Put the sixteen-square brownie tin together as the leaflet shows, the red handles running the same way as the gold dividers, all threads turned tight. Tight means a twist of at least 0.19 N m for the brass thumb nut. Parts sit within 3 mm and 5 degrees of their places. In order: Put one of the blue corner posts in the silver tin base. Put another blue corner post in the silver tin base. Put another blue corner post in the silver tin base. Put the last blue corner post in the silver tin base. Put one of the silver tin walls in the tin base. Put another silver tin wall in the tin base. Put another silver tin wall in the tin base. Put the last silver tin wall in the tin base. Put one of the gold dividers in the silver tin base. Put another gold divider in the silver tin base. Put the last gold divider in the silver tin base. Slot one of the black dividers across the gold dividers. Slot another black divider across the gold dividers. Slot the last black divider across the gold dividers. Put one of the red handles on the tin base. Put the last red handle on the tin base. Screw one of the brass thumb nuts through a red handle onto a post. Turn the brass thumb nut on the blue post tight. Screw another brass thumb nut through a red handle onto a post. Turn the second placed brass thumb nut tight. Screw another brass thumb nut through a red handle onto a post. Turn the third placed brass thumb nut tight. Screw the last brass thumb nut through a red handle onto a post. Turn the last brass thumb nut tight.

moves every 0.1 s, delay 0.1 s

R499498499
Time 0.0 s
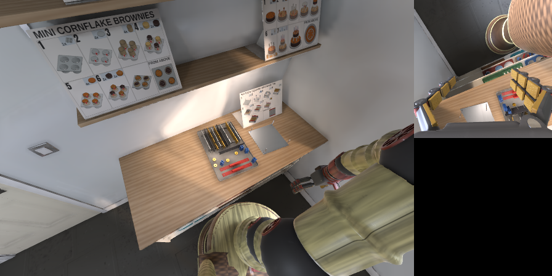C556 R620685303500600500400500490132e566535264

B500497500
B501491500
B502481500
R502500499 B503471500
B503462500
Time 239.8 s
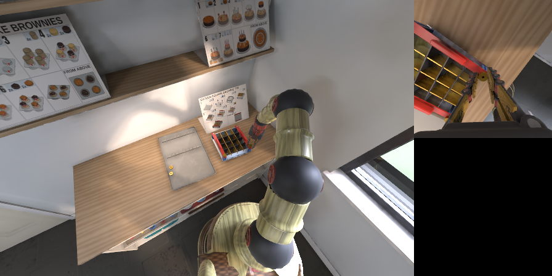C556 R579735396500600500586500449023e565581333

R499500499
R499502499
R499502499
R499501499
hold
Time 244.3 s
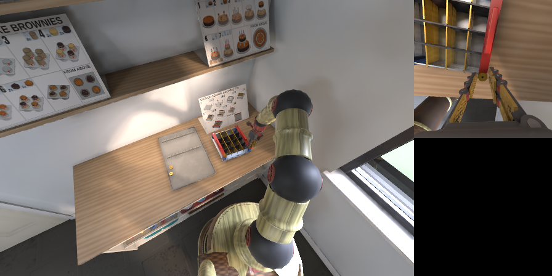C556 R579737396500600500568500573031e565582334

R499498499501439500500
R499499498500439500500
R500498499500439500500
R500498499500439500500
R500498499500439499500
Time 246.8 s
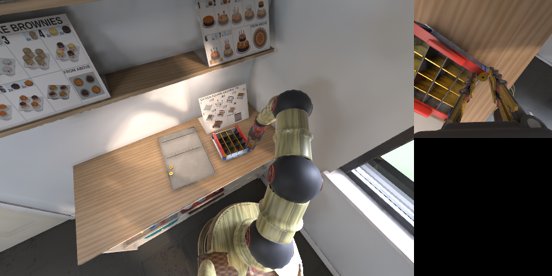C556 R579737396500600501586501449026e565582334

hold
hold
hold
R499499499500500500493
R499499499500500500504
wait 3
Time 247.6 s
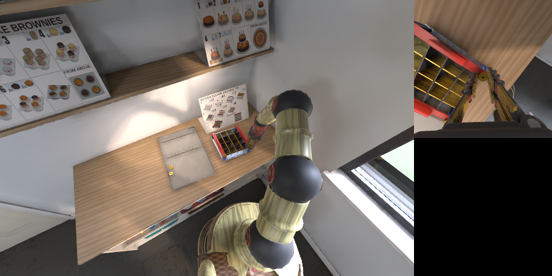C556 R579737396500600501586500449023e565582334

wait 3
R499499499500524500500
R499499499500549500500
R499499499500560500500
R499499499500561501500
R499499499500561501500
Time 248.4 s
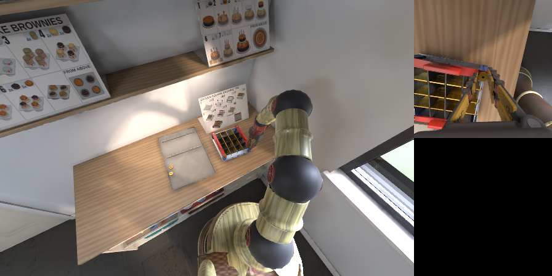C556 R579737396500600501538500407023e565582334

R498499500500562500500
R498499500500562500500
R498499500500561500500
R498499500501561501500
R499499500501562501500
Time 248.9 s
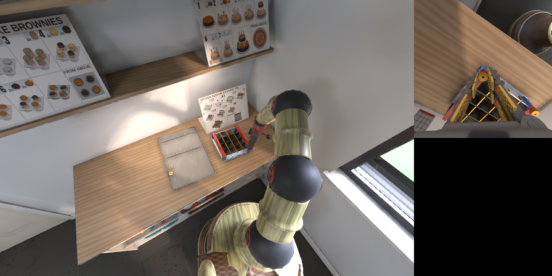C556 R579737396501600500435500424023e565582334

R499498501501562501500
R499498501500561500500
R499498501500561500500
R499499501501562500500
R499499501501562500500
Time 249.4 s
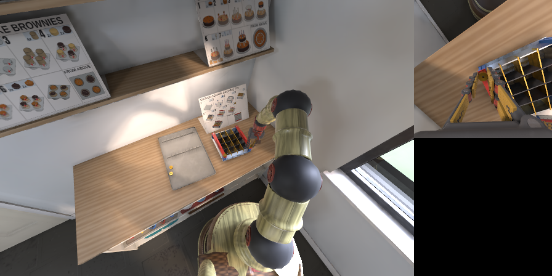C556 R579737395500600499403500524023e565583334

R499499501501561500500
R500498501501561500500
R500498501501562500500
R500498501501562500500
R500498501501561500500
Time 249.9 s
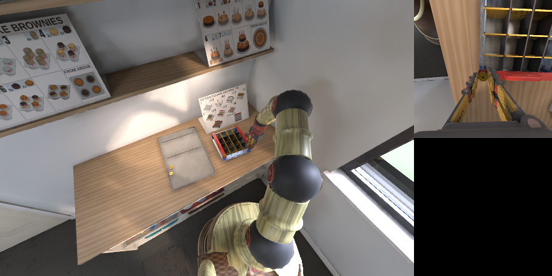C556 R579737396499600500477500597023e565582334

R500498501501561500500
R500499501500561500500
R500498500500562500500
R500498500500562500500
R500498500500561500500
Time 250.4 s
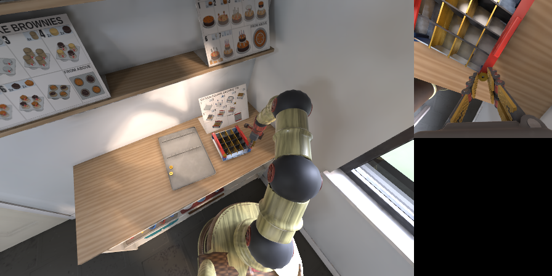C556 R579737396499600500576500565023e565582334

R500498500500557500510
R500498499501537500508
hold
R500498499500502500500
hold
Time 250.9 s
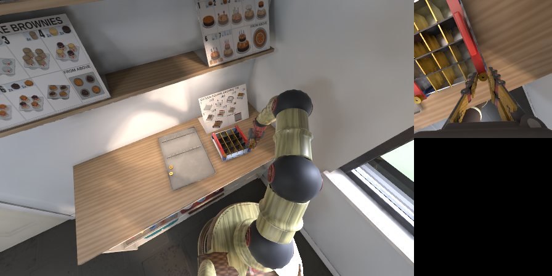C556 R579737396500600501600500505031e565582334

hold
R499499499500496500500
R499499499500476500500
R499498499500453499500
R500498498501442499500
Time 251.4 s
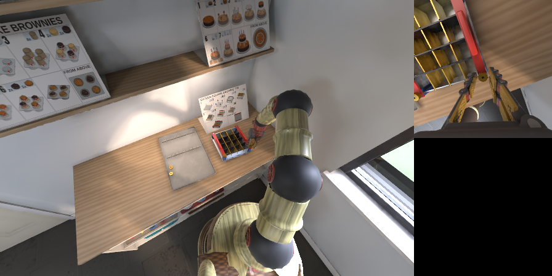C556 R579737396499600501596500527031e565582334

R499498498500440500500
R499498498500439500500
R500498500500439500500
R500499499500439500500
R500498499500439500500
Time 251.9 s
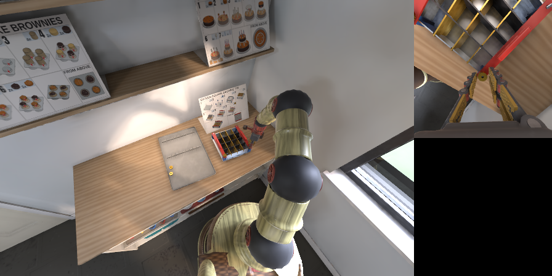C556 R579737396500600500520500598031e565582334

R499498498500439500500
R499498498500439500500
R499499499501440500500
R500498499501440500500
R500498499500439499500
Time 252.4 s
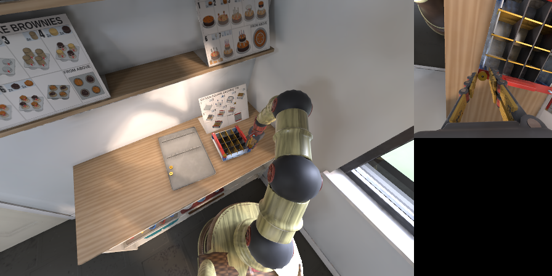C556 R579737396499600500422499563031e565582334

R500498499500439499500
R499499499500439500500
R499498499500439500500
R499498499500439500500
R499498499501440500500
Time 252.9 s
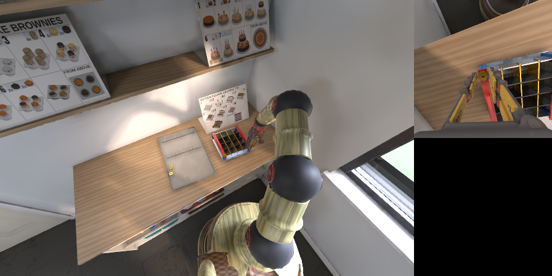C556 R579737396500600500409500459031e565583334

R500498499501440500500
R500498499501439499500
R500498499500439499500
R499499499500439499500
R499498499500440500500
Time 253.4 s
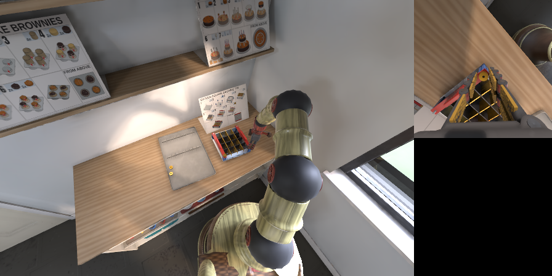C556 R579737396500600500495500400031e565583334

R499498498500440500500
R499498499501439500500
R499498499501443500487
R500498499500464500500
R500498499500486500500
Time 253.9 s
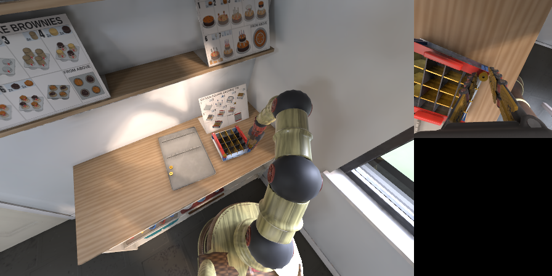C556 R579737396500600501584501445031e565582334

hold
hold
hold
hold
hold
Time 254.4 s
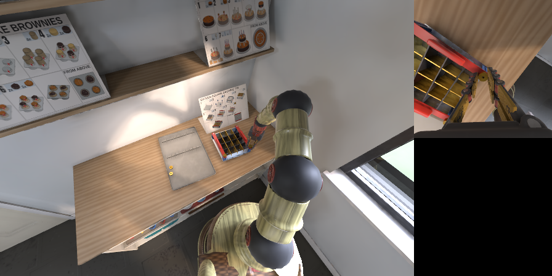C556 R579737396500600501586501449023e565582334

R499498499500500500493
R499498499500500500504
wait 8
R499497498
hold
hold
R499497498500524500500
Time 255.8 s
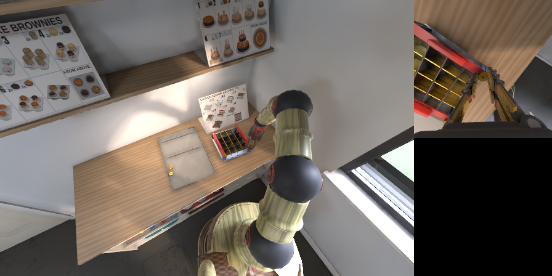C556 R579737395500600501586501449023e565582333

R499497498500549500500
R498497498500560500500
R498497499500561500500
R498497499500561500500
R498497499500561501500
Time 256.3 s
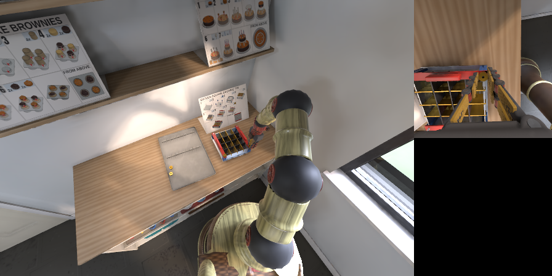C556 R579737395501600501516501401023e564582333

R498497499500561501500
R498497499500561501500
R498497500500561501500
R498497500500561501500
R498497500500561501500
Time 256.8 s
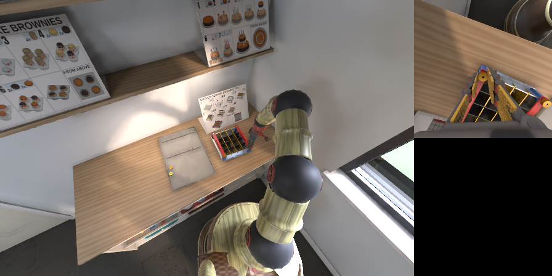C556 R579737395500600500419500441023e565582334

R498497500500561501500
R498497500500561501500
R499497501500561501500
R499497501501561500500
R499497501501561500500
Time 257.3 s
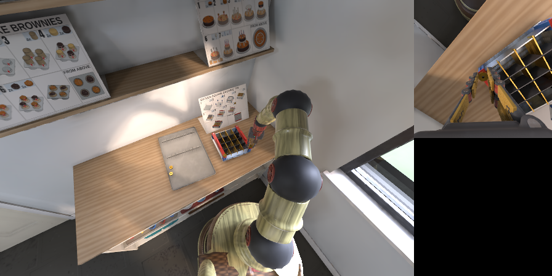C556 R579737395499600499411500545023e565583334

R499497501501561500500
R499497501501561500500
R499497501501561500500
R500497500501561500500
R500497500501561500500
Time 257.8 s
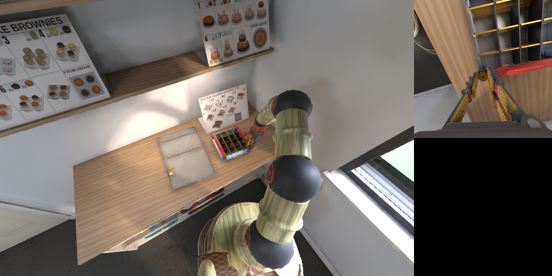C556 R579737395500600500499500600023e565582334

R500497500501561500500
R500497500500561500500
R500497500500560500500
R500497499500560500500
R500497499500557500510
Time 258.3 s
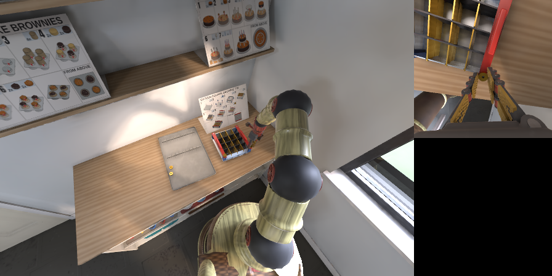C556 R579737395500600500588500547023e565582334

R500497499500537500508
hold
hold
R499498498500500500500
hold
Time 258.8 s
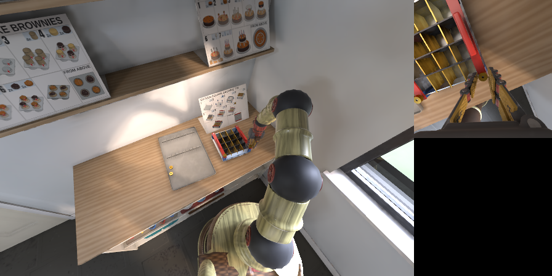C556 R579737396500600501600500505033e565582334

R499499499500496500500
R499499499500476500500
R499499499501453500500
R499498498501441500500
R500498498500440499500
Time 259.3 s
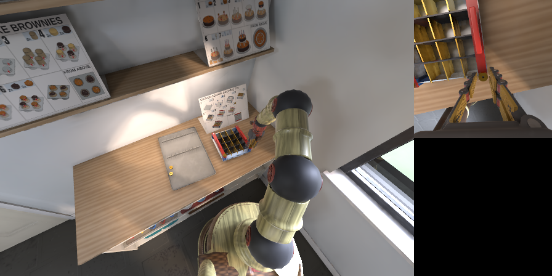C556 R579737395499600501588500547031e565582334

R500498499500440499500
R499498500500439500500
R499498500500439500500
R500498499500439500500
R500499498500439500500
